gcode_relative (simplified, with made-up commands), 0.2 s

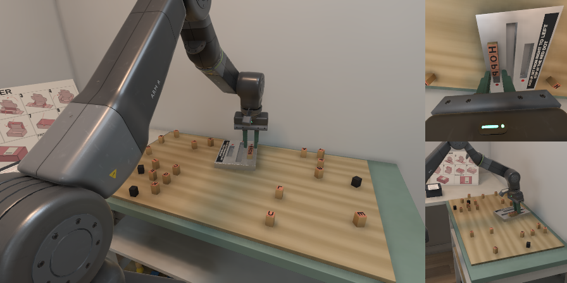R 709 -195 58, 18 0 -98, 0 100 0, 25. Camera -87 -232 423, 89 20 -41, 20 -98 -4

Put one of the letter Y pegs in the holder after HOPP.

G91 G1 X2.6 Y19.3 Z13.6 A0.0 B-0.2 C3.1 S24.8
